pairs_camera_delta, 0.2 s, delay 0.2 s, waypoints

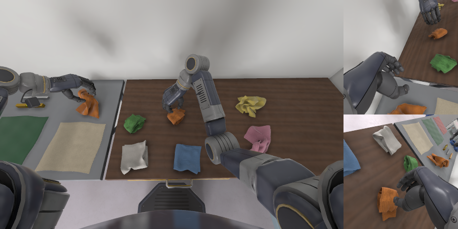R 15 -27 664, 13 47 87, -93 35 -5, 23, tips 15 28 124, 21 66 125, 4 65 125, -12 66 122, -28 68 110. L -363 -79 607, 18 39 90, -75 64 -13, 36, tips 15 -21 124, 21 -72 125, 4 -72 125, -12 -72 122, -28 -74 109. Base. Head 0 57. Camera 1470, 0 -54 -84

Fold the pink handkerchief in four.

R: position x=+15 y=-6 z=-2 rotation rx=-2.8 ry=-3.3 rz=+6.1 grip=+1 thumb thumb_x=+0 thumb_y=-1 thumb_z=+0 index index_x=+0 index_y=+0 index_z=+0 middle middle_x=+0 middle_y=+1 middle_z=+1 ring ring_x=+0 ring_y=+0 ring_z=+0 little little_x=+0 little_y=+0 little_z=+0 | L: position x=+0 y=+0 z=+0 grip=-1 thumb thumb_x=+0 thumb_y=+0 thumb_z=+0 index index_x=+1 index_y=+1 index_z=+0 middle middle_x=+0 middle_y=+0 middle_z=+0 ring ring_x=+0 ring_y=+0 ring_z=+0 little little_x=+0 little_y=+0 little_z=+0 | base forward=-1 left=+0 turn_left=+0.0
